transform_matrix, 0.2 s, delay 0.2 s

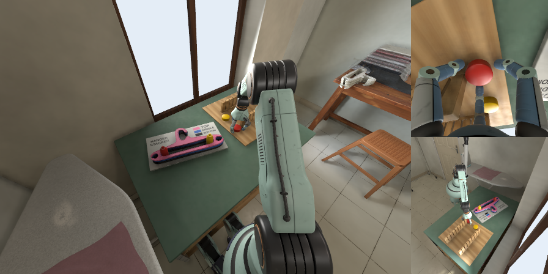R 433 -374 24, 1 0 -100, 76 65 1, 63, tips 0 -40 147, 34 19 147, -34 20 147. Base. Camera 40 163 668, 52 -40 -75, -61 -80 0
matrix: -0.646 0.763 0.007 0.433 0.763 0.646 0.003 -0.374 -0.003 0.007 -1.000 0.024; gripper: 0.063; thumb: 0.000 -0.040 0.147; index: 0.034 0.019 0.147; middle: -0.034 0.020 0.147
base: 0.000 0.000 0.000

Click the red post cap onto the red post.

matrix: -0.646 0.764 0.008 0.433 0.764 0.646 0.002 -0.374 -0.004 0.007 -1.000 0.024; gripper: 0.046; thumb: 0.000 -0.031 0.147; index: 0.025 0.014 0.147; middle: -0.027 0.016 0.147
